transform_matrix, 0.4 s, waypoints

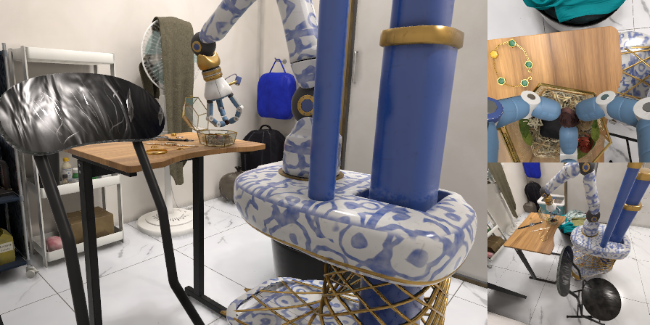R 409 -54 752, -10 -31 -94, -81 58 -11, 17, tips 0 -17 132, 14 8 132, -14 8 132. Base. Camera -406 757 875, 66 -72 -21, -73 -68 2
matrix: -0.582 -0.807 -0.101 0.409 -0.752 0.581 -0.311 -0.054 0.310 -0.105 -0.945 0.752; gripper: 0.017; thumb: 0.000 -0.017 0.132; index: 0.014 0.008 0.132; middle: -0.014 0.008 0.132
base: 0.000 0.000 0.000

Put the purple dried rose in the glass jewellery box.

matrix: -0.584 -0.805 -0.105 0.407 -0.751 0.584 -0.307 -0.054 0.308 -0.101 -0.946 0.734; gripper: 0.002; thumb: 0.000 -0.015 0.131; index: 0.010 0.006 0.130; middle: -0.010 0.006 0.130
